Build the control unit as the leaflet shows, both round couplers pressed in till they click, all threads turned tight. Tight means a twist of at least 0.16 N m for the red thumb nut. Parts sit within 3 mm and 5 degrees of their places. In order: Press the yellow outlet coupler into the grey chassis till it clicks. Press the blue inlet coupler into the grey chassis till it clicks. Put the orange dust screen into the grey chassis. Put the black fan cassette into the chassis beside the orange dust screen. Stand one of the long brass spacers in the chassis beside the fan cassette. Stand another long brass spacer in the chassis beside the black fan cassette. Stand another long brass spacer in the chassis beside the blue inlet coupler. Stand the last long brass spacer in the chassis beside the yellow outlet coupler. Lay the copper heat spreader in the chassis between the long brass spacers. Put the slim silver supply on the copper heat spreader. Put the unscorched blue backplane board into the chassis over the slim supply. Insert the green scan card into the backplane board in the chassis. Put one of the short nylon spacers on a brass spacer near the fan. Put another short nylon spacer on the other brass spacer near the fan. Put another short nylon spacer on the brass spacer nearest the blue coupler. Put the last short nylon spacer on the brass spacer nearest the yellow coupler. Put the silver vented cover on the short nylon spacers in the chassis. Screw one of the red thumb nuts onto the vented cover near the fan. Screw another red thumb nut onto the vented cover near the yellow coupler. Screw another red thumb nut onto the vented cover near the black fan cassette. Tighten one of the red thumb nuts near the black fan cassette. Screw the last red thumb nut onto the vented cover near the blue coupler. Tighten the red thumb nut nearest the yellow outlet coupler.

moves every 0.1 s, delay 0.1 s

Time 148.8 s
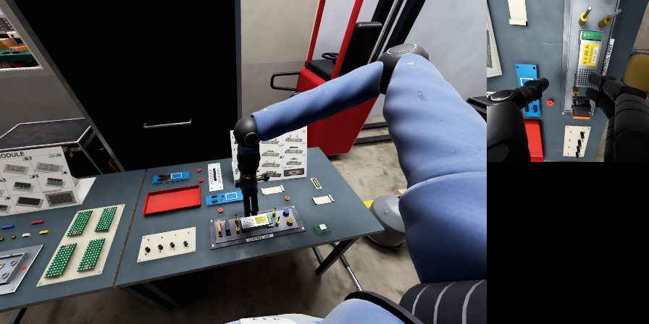C544 R494662366501600499517499401070t500453676i515546678m485546678e592533375 E488543

R457499545e463503511
R460506540e464508510
R465514534500500500500e467512508
R475520524
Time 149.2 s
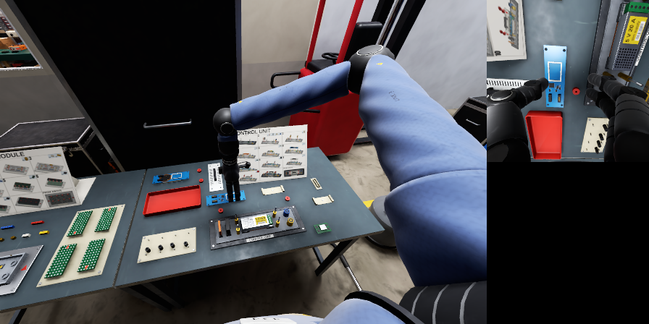C544 R480665381501600498517498401071t500453676i515546678m485546678e580535378 E488543

R486523514
R494519506
R498513501
R499506499
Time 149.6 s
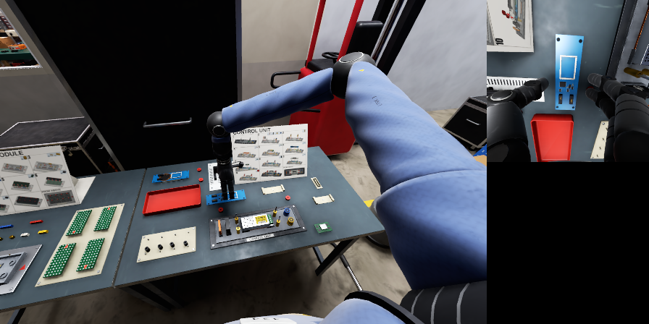C544 R475673387501600498517498401071t500453676i515546678m485546678e572540380 E488543

hold
hold
hold
R499505499
R499511499
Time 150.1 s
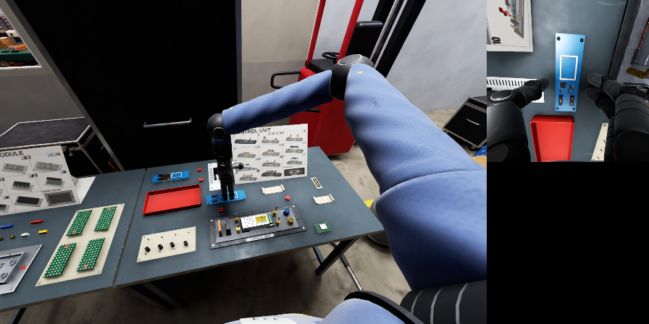C544 R475674387501600499517498401071t500453676i515546678m485546678e571541380 E488543

R499517498
R499518499
R499518499
R499515499e498509501
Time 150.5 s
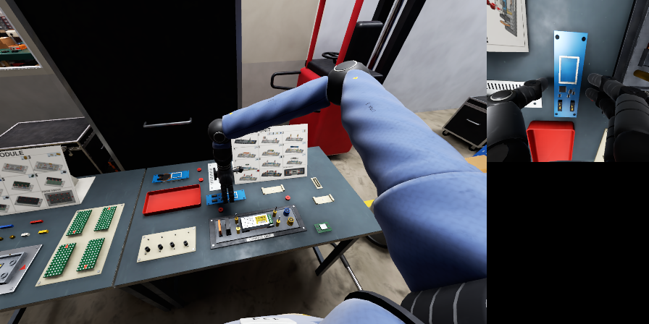C544 R474681387501600498517498401071t500453676i515546678m485546678e570546381 E488543

R500512498
R500508499
R499505499
hold
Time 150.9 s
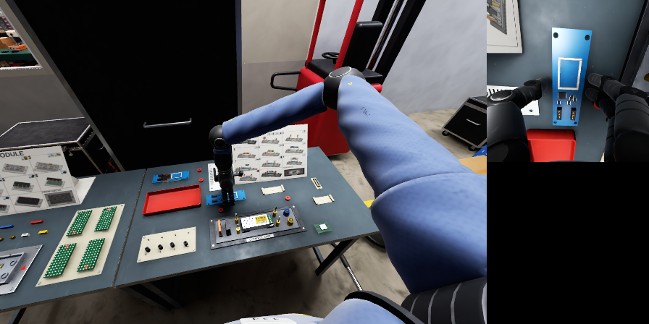C544 R475687387501600498517498401071t500453676i515546678m485546678e569549381 E488543

hold
Rt500504500i500496500m500496500
Rt500505500i500495500m500495500
Ri500495500m500495500
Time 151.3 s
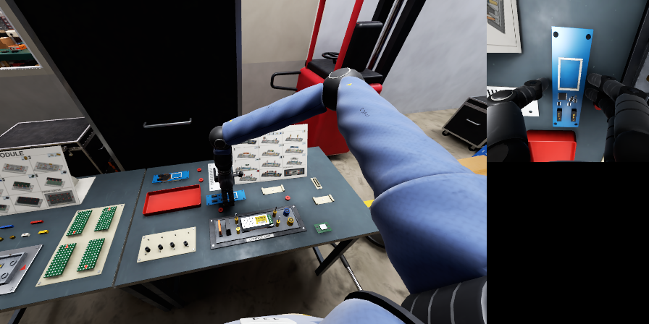C544 R474687387501600499517499401067t500455676i515544678m485544678e569550381 E488543

Rt500505500i500495500m500495500
Rt500505500i500495500m500495500
Ri500495500m500495500
Rt500501500i500499500m500499500
Rt500504499i500497499m500497499
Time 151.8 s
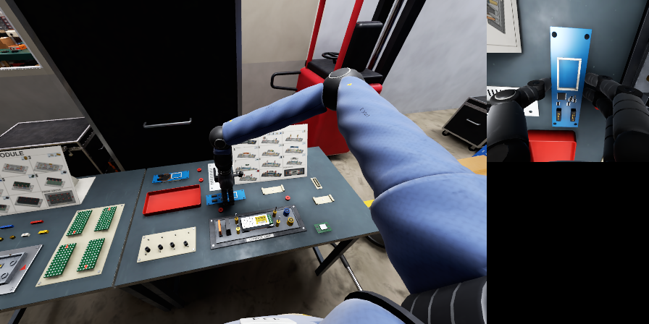C544 R474687387501600499517499401056t500460676i515538678m485538678e569550381 E488543

Rt500508499i500494499m500494499
Rt500510498i500493498m500492498
Ri500493499m500493499
Rt500511498i500492499m500492499
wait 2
R500492498
R500484498
R503472495
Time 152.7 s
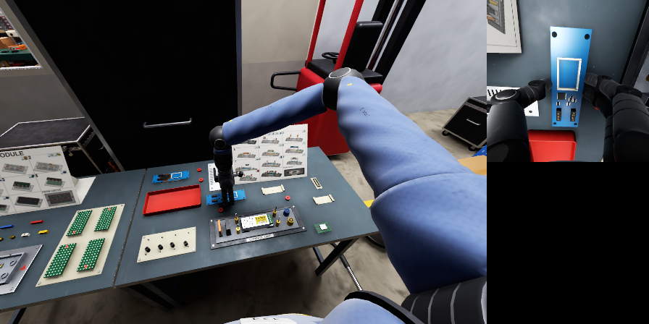C544 R475686387501600499517499401056t500460676i515538678m485538678e570548381 E488543

R507463489
R518459477
R528461465500500500500e535475492
R536470457e538480490
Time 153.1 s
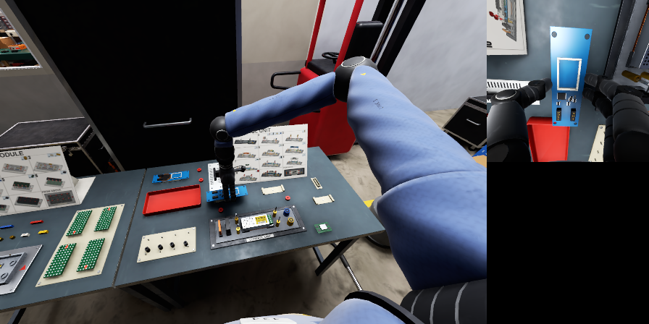C544 R478673383500600499517499401055t500460676i515538678m485538678e576541379 E488543

R538478454e539487489
R538485455e537493488
R535487458499501499500e534495489
R528495465e526500491
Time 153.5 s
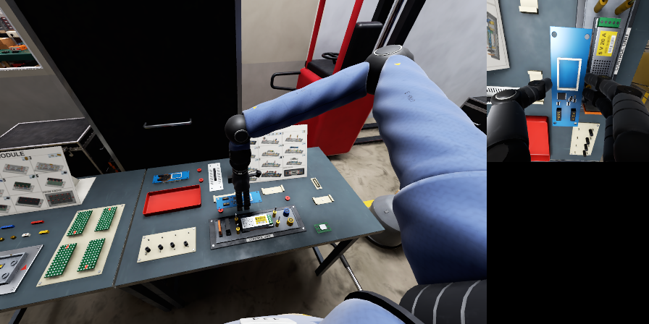C544 R493663365500600500517500401055t500460676i515538678m485538678e591534375 E488543

R521502473e519504494
R512508484
R504508493
R500507497
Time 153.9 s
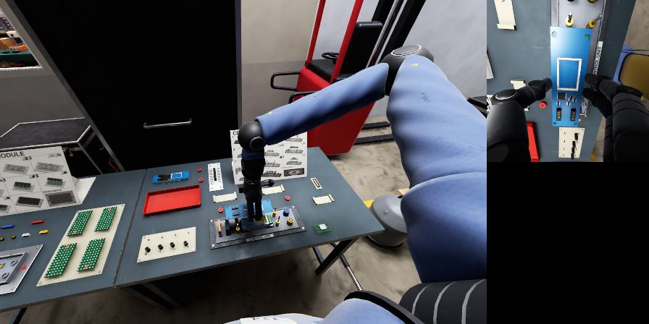C544 R502664354500600500516500401055t500460676i515538678m485538678e599535372 E488543

hold
R500498498
hold
hold
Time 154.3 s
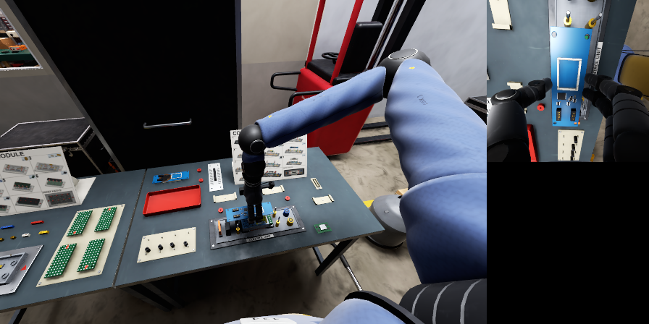C544 R503666353501600499516499401055t500460676i515538678m485538678e599536372 E488543

hold
R505500497
R511501494499500501500
R517501492
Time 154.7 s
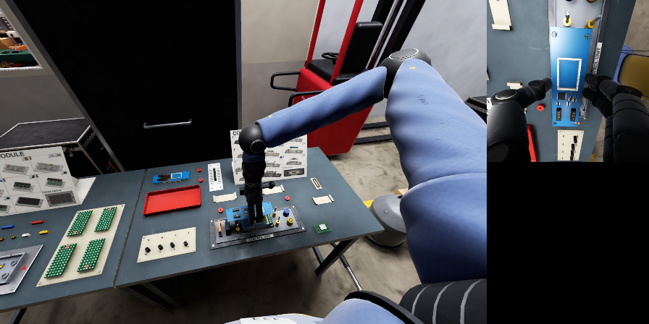C544 R504666353501600499516499401055t500460676i515538678m485538678e600536372 E488543

R519501491
R514503493500499500500
R506505496
R501506499
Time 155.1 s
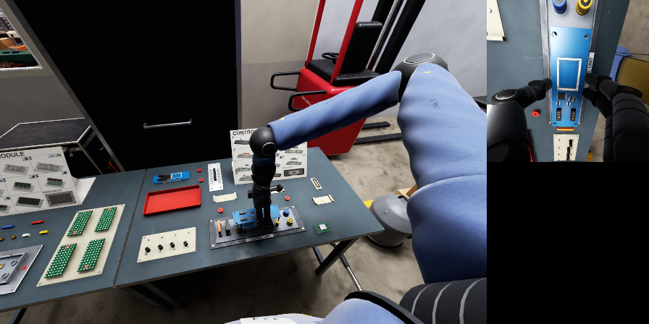C544 R510667350499600498516498401055t500460676i515538678m485538678e608538368 E488543

R499507500
R499511499
R500515498e502511500
R500516498e502511500
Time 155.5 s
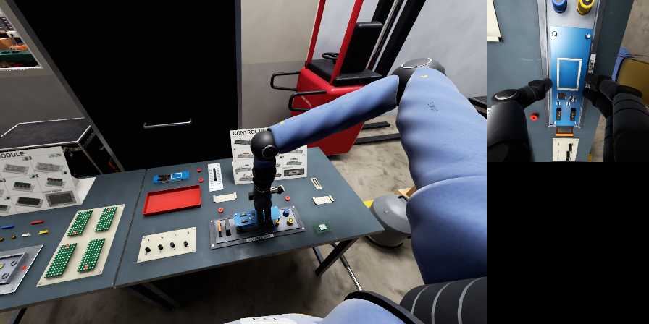C544 R511672350500600498516498401055t500461676i515538678m485538678e608542369 E488543

R499514499e502510500
R499510499
R499506499
hold
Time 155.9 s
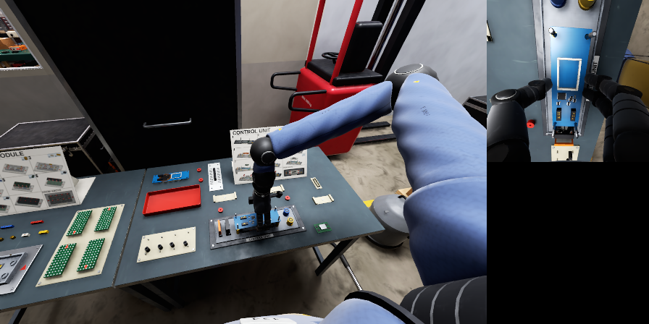C544 R511677350500600498517498401055t500461676i515538678m485538678e607545369 E488543

hold
R500499499
hold
hold
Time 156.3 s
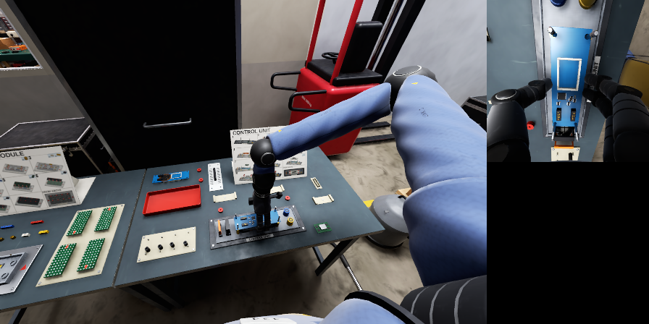C544 R511678350500600498517498401055t500461676i515538678m485538678e607545369 E488543

hold
Rt500505499i500496499m500496499
Rt500501500i500499500m500499500
Rt500498500i500502500m500502500
Rt500497500i500503500m500503500
Rt500496500i500504500m500504500
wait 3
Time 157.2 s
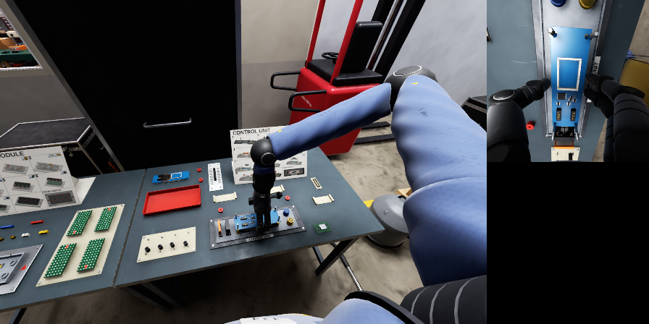C544 R511678350500600498517498401065t500456676i515543678m485543678e607545369 E488543

Ri500501500
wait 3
R499491498
R499483498
R499475499
R500470499t500504500i500496500m500496500
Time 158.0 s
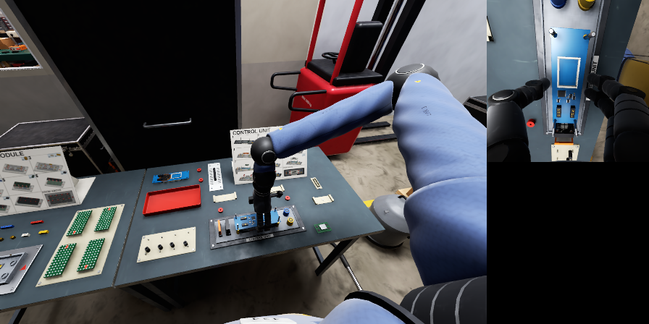C544 R511674350499600498517498401066t500455676i515543678m485543678e608542369 E488543

R506469498t500512500i500488500m500488500e516479491
R517473497t500512500i500488500m500488500e527481485
R536483496t500512500i500488500m500487500e546491475
R553492496t500502499i500498499m500498499e562499464
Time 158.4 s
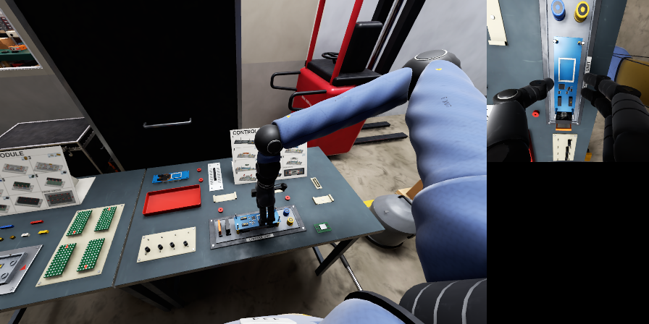C544 R515663349499600498517499401047t500465677i515534678m485534678e613535365 E488543

R561498495500499500500t500505499i500496499m500496499e567504456
R561500495t500501500i500499500m500499500e566507451
R561501494501500499500t500504500i500496500m500496500e564508447
R559501495501500499500t500506499i500495499m500494499e560511443
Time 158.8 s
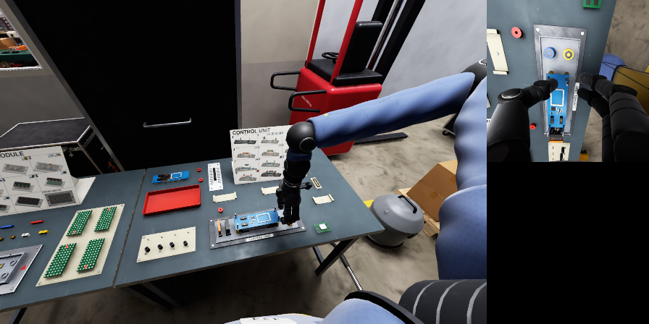C544 R538661348499600498518499402036t500471676i515529678m485528678e638535348 E488543

R559501495t500502500i500497500m500497500e558513438
R558501495501499499500t500502500m500498500e552515436
R555504496t500498501i500502501m500501501e548516436
R552510496t500502500i500498500m500498500e538519441
